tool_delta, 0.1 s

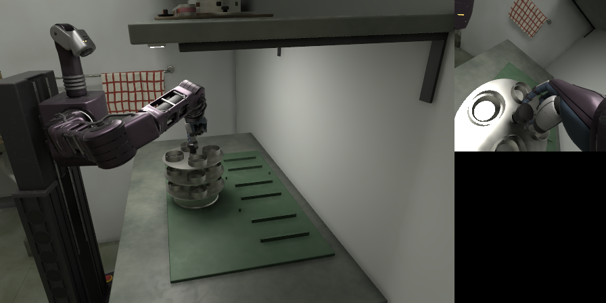R -117 362 920, -1 100 0, -2 0 100, 13, tips 1 20 104, 24 54 106, 6 37 59, -8 34 53, -18 34 47. Base. Camera 1424, -1 39 92, 100 3 0

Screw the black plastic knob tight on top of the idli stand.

R500499500500500500488t512508498i494492497m500500500r500500500l501500499 B500500500
